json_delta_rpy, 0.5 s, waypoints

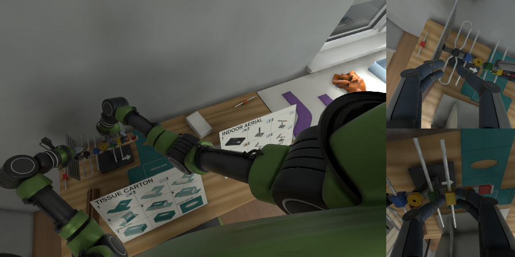R 579 177 939, -5 1 -100, -1 -100 -1, 17, tips 0 -17 145, 12 17 147, -12 18 146. L 517 338 1023, 40 12 -91, 33 -94 2, 24, tips 0 21 145, 12 -20 146, -12 -21 147. Base. Camera 97 -22 1708, 47 -18 -87, -36 -93 0

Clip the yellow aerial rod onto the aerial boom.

{"right": {"position": {"x": -0.3, "y": -0.1, "z": 3.5}, "rotation": {"roll": 1.1, "pitch": -0.4, "yaw": 0.2}, "grip": 0.18, "thumb": {"thumb_x": 0.0, "thumb_y": -2.7, "thumb_z": 0.0}, "index": {"index_x": 0.0, "index_y": 1.2, "index_z": -0.1}, "middle": {"middle_x": 0.0, "middle_y": 1.3, "middle_z": -0.1}}, "left": {"position": {"x": 0.0, "y": -0.1, "z": 0.1}, "thumb": {"thumb_x": 0.0, "thumb_y": -0.4, "thumb_z": 0.1}, "index": {"index_x": 0.0, "index_y": -0.2, "index_z": -0.2}, "middle": {"middle_x": 0.0, "middle_y": -0.3, "middle_z": -0.3}}, "base": {"forward": 0.0, "left": 0.1, "turn_left": 0.0}}
